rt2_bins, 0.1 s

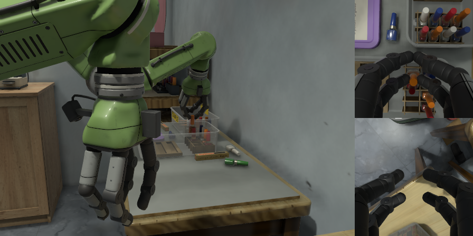R 389 -58 134, -1 0 -100, 17 99 0, 24, tips 18 -20 147, 18 20 147, -18 20 146, -18 -20 146. L 371 578 126, -18 38 -91, 90 44 0, 0, tips 18 6 146, 18 -7 146, -18 -12 147, -18 12 147. Base. Camera 533 -370 337, -21 95 -23, 97 22 1

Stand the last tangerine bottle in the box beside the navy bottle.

0 128 128 128 128 128 128 206 128 128 128 128 128 128 128 128 128 128 128 128 128 128 128 128 128 128 255 128 128 128 128 128 128 128 128 128 128 128 128 128 128 128
